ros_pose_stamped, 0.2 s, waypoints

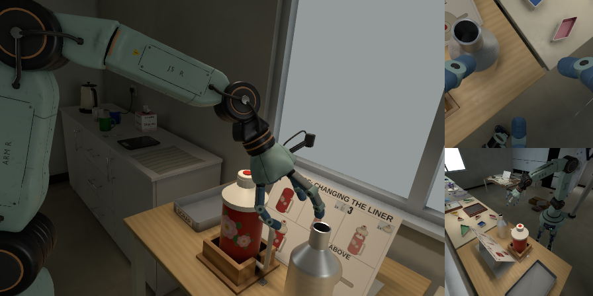R 310 -411 382, 19 -55 -81, -98 -18 -10, 89, tips 0 -55 147, 44 25 147, -44 25 147. Camera -229 -529 700, 82 46 -35, 52 -85 7
pose: {position: {x: 0.3102, y: -0.4109, z: 0.3819}, orientation: {x: 0.723, y: -0.619, z: 0.263, w: 0.157}}
gripper: {position: 0.0889}
thumb: {thumb_x: 0.0000, thumb_y: -0.0553, thumb_z: 0.1465}
index: {index_x: 0.0442, index_y: 0.0255, index_z: 0.1466}
middle: {middle_x: -0.0442, middle_y: 0.0255, middle_z: 0.1466}

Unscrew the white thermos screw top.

pose: {position: {x: 0.3584, y: -0.3869, z: 0.3852}, orientation: {x: 0.711, y: -0.655, z: 0.238, w: 0.097}}
gripper: {position: 0.0802}
thumb: {thumb_x: 0.0000, thumb_y: -0.0543, thumb_z: 0.1465}
index: {index_x: 0.0382, index_y: 0.0215, index_z: 0.1456}
middle: {middle_x: -0.0382, middle_y: 0.0215, middle_z: 0.1456}
